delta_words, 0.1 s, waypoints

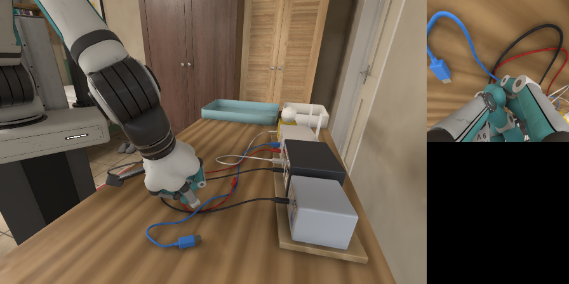R -46 280 347, 27 92 29, 63 -39 67, 25, tips 0 32 89, 4 1 143, -3 -12 124, 9 -14 106, -7 2 144. Base. Camera 1162, 0 40 92, 100 -1 0

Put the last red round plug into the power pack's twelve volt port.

R right 11 up 18 away 8 tipaway 0 open 6t500496511i489501493m490494484r503497487l511500494 B500501500
